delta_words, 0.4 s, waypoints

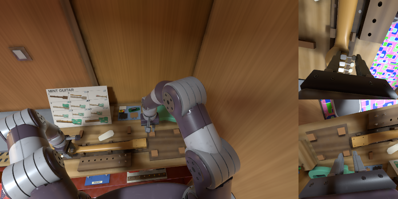R 3 639 412, 0 100 1, -99 0 -10, 30. L -479 777 338, 0 100 0, 10 0 -99, 46. Base. Camera 840, 0 70 72, 100 0 0

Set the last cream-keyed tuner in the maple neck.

R left 13 down 23 tipaway 0 L right 1 up 3 tipaway 0 open 11 B500500500
